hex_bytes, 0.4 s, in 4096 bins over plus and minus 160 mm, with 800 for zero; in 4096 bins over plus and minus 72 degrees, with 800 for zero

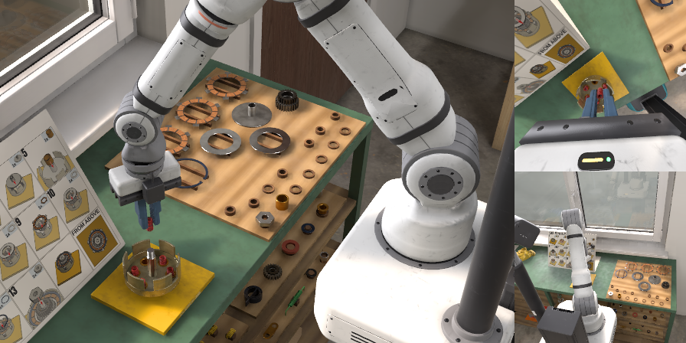R -166 1056 1066, 0 100 0, 88 0 48, 11. Base. Camera 1192, 1 66 75, 100 -2 0

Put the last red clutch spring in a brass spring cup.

7C0784A3A800800800EF6800800800
